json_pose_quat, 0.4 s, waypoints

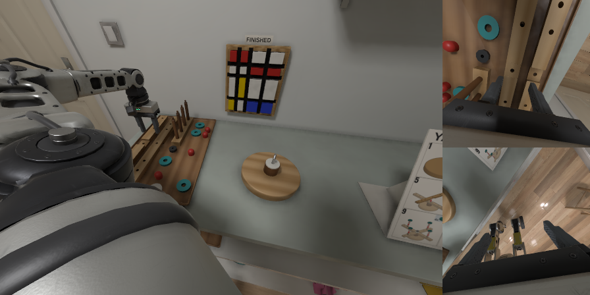R 363 -178 269, 0 0 -100, 0 -100 0, 110. L 225 677 93, 0 -1 -100, -65 76 -1, 54. Base. Head 49 41. Camera 95 64 475, 49 57 -66, 76 -65 0
{"right": {"position": [0.363, -0.178, 0.269], "rotation": [0.001, -1.000, 0.000, 0.000], "gripper": 0.110}, "left": {"position": [0.225, 0.677, 0.093], "rotation": [0.002, 0.346, -0.938, 0.005], "gripper": 0.054}, "base": [0.000, 0.000, 0.000], "head": [0.859, 0.721]}

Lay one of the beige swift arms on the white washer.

{"left": {"position": [0.211, 0.735, 0.060], "rotation": [0.000, 0.348, -0.938, -0.001], "gripper": 0.053}}
